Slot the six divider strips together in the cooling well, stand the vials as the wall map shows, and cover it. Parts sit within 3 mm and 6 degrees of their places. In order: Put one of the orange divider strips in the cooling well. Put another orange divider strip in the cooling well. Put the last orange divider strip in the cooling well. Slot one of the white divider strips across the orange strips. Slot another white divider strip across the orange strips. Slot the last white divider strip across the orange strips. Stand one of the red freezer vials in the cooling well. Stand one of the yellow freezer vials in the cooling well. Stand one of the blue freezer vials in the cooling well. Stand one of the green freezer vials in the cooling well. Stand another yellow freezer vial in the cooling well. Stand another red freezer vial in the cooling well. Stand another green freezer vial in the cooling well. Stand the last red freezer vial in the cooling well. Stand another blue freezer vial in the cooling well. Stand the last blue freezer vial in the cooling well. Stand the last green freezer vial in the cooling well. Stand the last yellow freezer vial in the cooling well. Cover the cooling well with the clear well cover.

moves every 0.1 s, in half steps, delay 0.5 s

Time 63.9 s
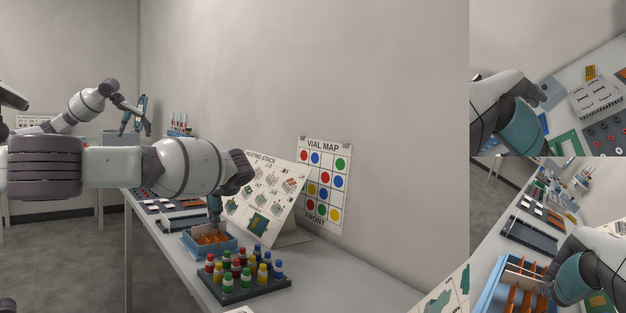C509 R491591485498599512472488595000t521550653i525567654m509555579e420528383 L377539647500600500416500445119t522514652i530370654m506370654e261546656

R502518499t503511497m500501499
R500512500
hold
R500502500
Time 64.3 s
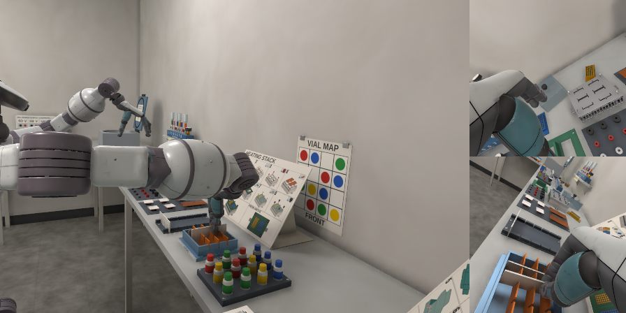C509 R491595486493599509473489596000t521550653i525567654m509555579e422528387 L377539647500600500416500445119t522514652i530370654m506370654e261546656

hold
hold
hold
R500502500
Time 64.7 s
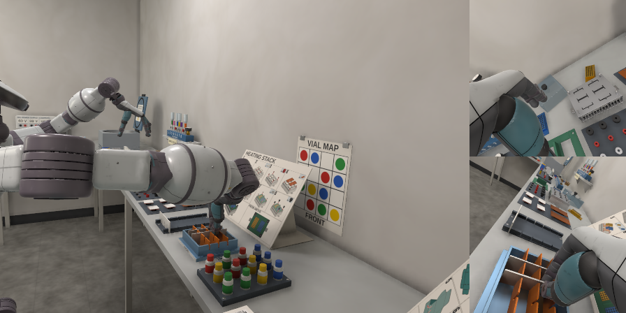C509 R491598485493599509473489596000t522550653i525568654m509556578e423529387 L377539647500600500416500445119t522514652i530370654m506370654e261546656

Rt501508497i501492497
R500502500t500503499i500497499
R500502500t500499500i500501500
hold
Rt500499500
Rt501499500i500501500
Rt501497500i500503500
Rt500493500i499506500m500498503
Rm500500505
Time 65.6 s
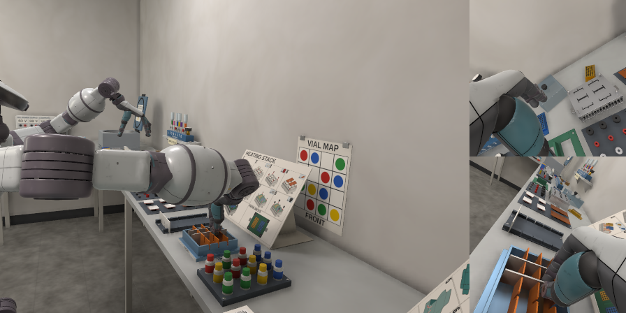C509 R491599485493599509473489596000t521549653i525569655m509556578e423529387 L377539647500600500416500445119t522514652i530370654m506370654e261546656

Rm500499510
R500498500i500500501
R500486500i500499500m500501505
R498472501m500500503
R494454502500506500500m500499504
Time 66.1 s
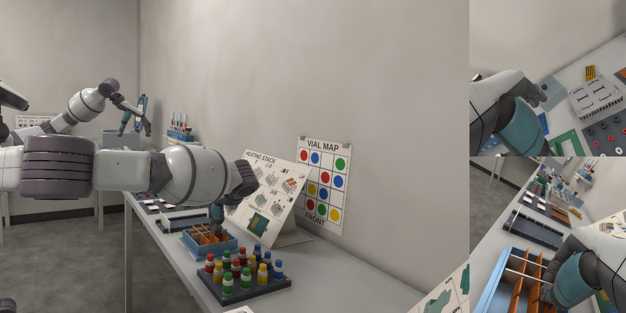C509 R491599485493599509473489596000t522544653i524573655m509555580e423529387 L377539647500600500416500445119t522514652i530370654m506370654e261546656

R491446505500516500500m500499504
R484438509500528500500
R476438512500534500500
R469440516499538498500
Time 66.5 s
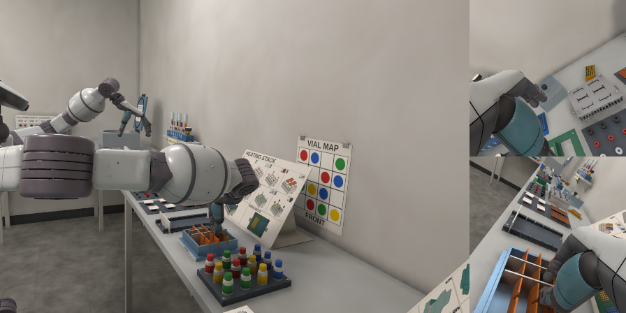C509 R491596485493599509473489596003t521542653i524574655m509555589e422528387 L377539647500600500416500445119t522514652i530370654m506370654e261546656

R465446521501540497500
R458452528502540499500
R453460529502540499500
R447468531500540500500
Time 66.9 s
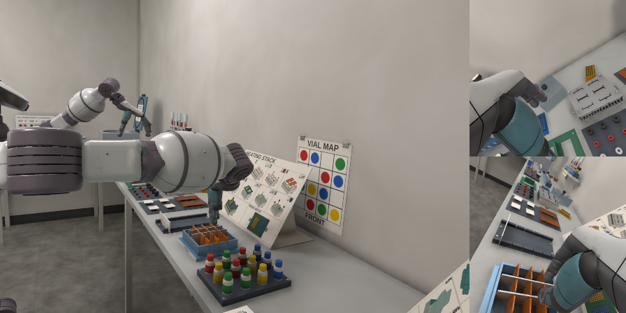C509 R489584487494599510489490599002t521542653i524574655m509554593e418525381 L377539647500600500416500445119t522514652i530370654m506370654e261546656

R444474534500540500500
R442482537502540499500
R442492537502540499500
R440500537500540500500
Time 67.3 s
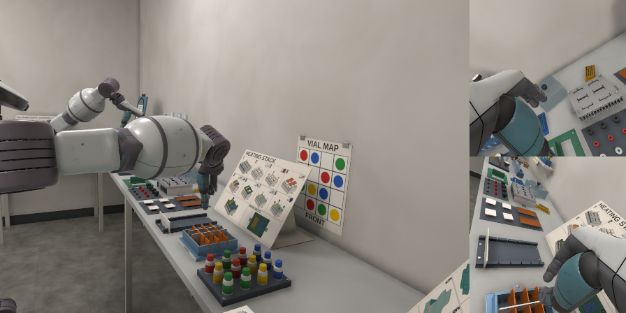C509 R481574493499599511517489598002t521542653i524574655m509554593e411522373 L377539647500600500416500445119t522514652i530370654m506370654e261546656

R443508539500540500500
R443516539502540499500e495456518
R444524536502540499500e501458525
R447530533500540500500e509458535
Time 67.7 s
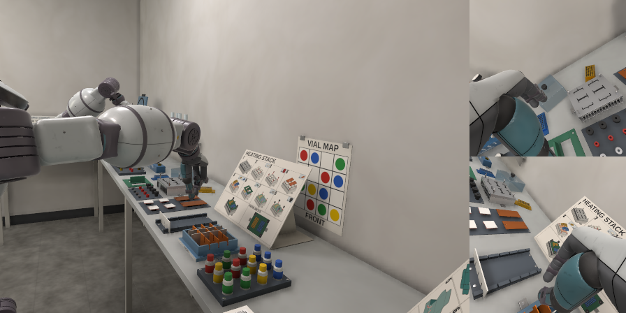C509 R471571499502599512540489591002t521542653i524574655m509554593e407518370 L377539647500600500416500445119t522514652i530370654m506370654e261546656

R453538531500542500500e517458547
R459546530500542500500
R464552526502540499500
R470554520500538500500
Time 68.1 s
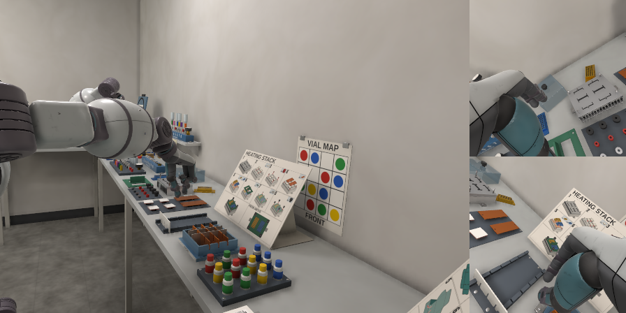C509 R458573507506599511566488574002t521542653i524574655m509554593e405507373 L377539647500600500416500445119t522514652i530370654m506370654e261546656

R479554513500534500500
R488548508500528500500
R493538504500522500500
R497526503500516500500
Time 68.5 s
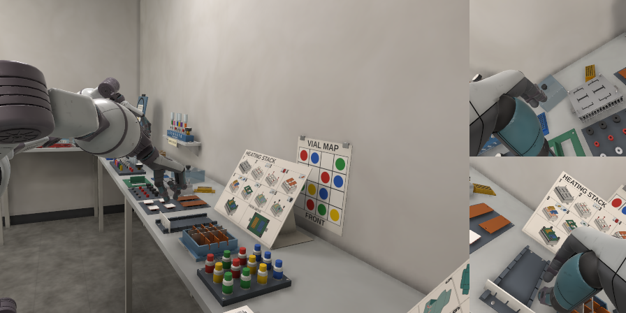C509 R450580513508599509583488555002t521542653i524574655m509554593e407501380 L377539647500600500416500445119t522514652i530370654m506370654e261547656

R499514503499510498500
R500508500
R500502500500502500500
hold
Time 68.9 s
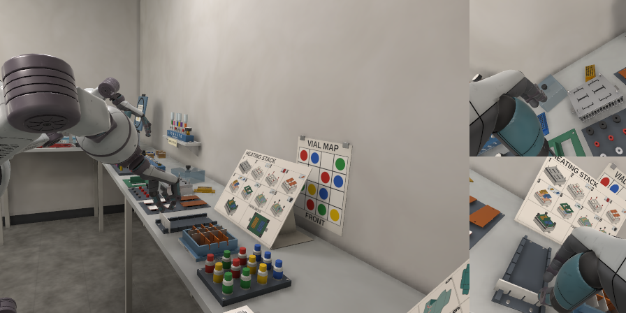C509 R446591515510599508593488535002t521542653i524574655m509554593e413497393 L377539647500600500416500445119t522514652i530370654m506370654e261547656

hold
R500514500
R500528500
R499532498
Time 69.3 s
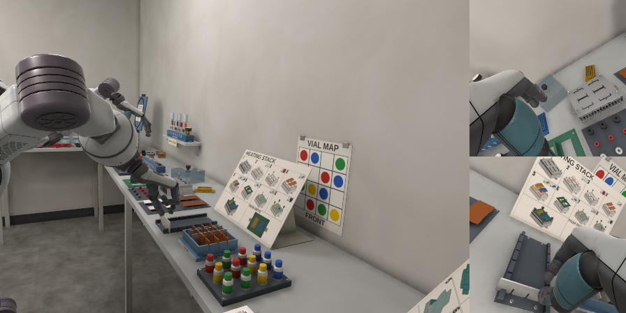C509 R446594515511599507595487529002t521542653i524574655m509554593e416496398 L377539647500600500416500445119t522514652i530370654m506370654e261547656

R500526500
hold
R500504500
hold
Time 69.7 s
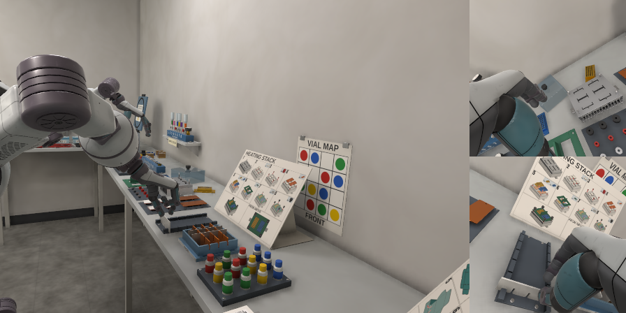C509 R446595515511599507595487529002t521542653i524574655m509554593e416496398 L377539647500600500416500445119t522514652i530370654m506370654e261547656

Rt500504500i500498500
Rt500505500i500496500
Rt500505500
Rt500505500i500496500
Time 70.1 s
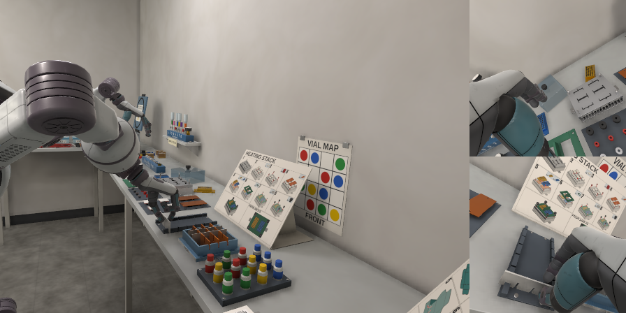C509 R446599515511599507595487529002t521542653i524574655m509554593e418498399 L377539647500600500416500445119t522514652i530370654m506370654e261547656

Rt500504500i501496500
Rt500505500i501496500
R500494500t500501500i500498500
R500480500t500504498i500496498m500500499
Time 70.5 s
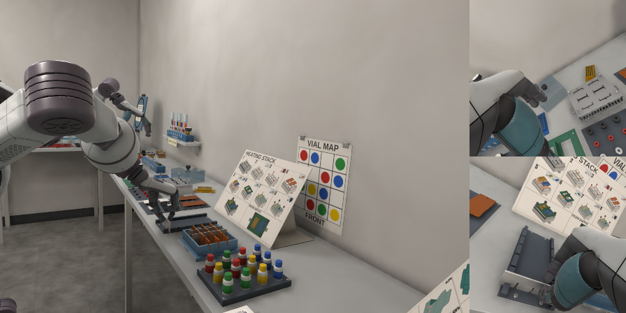C509 R446599515511599507595487529000t521546653i524571655m509554593e418499399 L377539647500600500416500445119t522514652i530370654m506370654e261547656

R503466497500496500500t501509496i501491496m500499496
R506458494500490500500t502512496i502489496
R517462486500480500500m500500496
R530470476499468498500t501510497m500500496
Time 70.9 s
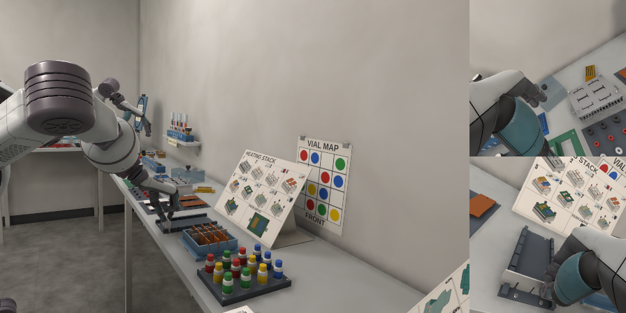C509 R446599515511599507595487529000t521549654i525569655m509554593e418499399 L377539647500600500416500445119t522514652i530370654m506370654e261547656

R542480468499462498500m500500496
R546486465501460497500m500500496
R546488465501460497500
R544490465499460498500m500500496
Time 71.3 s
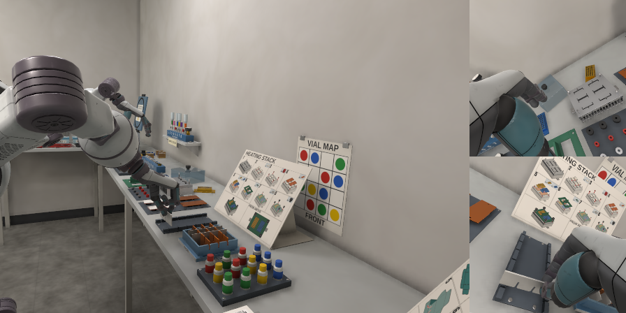C509 R447592514511599507593487536000t521550653i525567655m509553589e414498393 L377539647500600500416500445119t522514652i530370654m506370654e261547656

R544492467498458501500
R546494467500458500500m500500497
R546494467499460498500m500501498
R546494465501460497500
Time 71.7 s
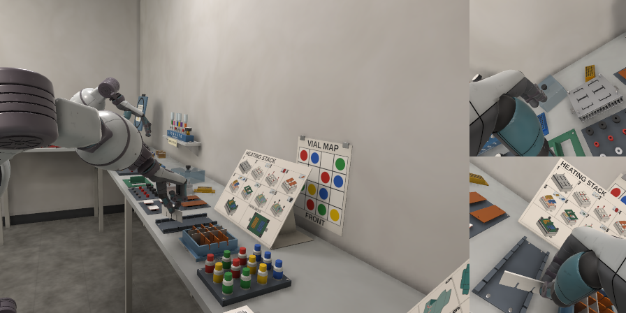C509 R455589508510599510581486557000t521550653i525567655m509554584e409504381 L377539647500600500416500445119t522514652i530370654m506370654e261547656

R546494467499458498500m500502498
R546496467499458498500
R546496467499460498500
R544496467499460498500
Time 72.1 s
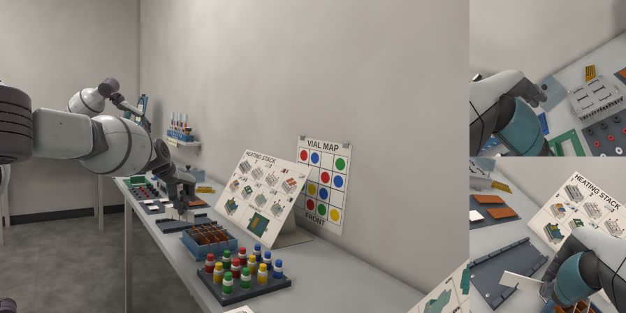C509 R464587502508599512562486578000t521550653i525567655m509554581e405510371 L377539647500600500416500445119t522514652i530370654m506370654e261547656

R544496467499458498500
R544496467499458498500
R545498469499460498500
R545498469499460498500
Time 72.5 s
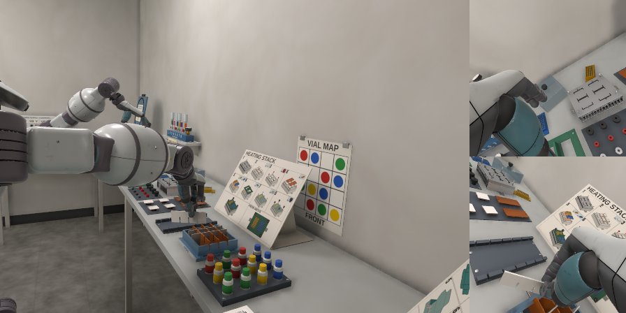C509 R474586494505599513534486593000t521550653i525567655m509556579e405521367 L377539647500600500416500445119t522514652i530370654m506370654e261547656

R545498469497460499500
R543500470497462499500
R537500476499468498500
R528500481499474498500
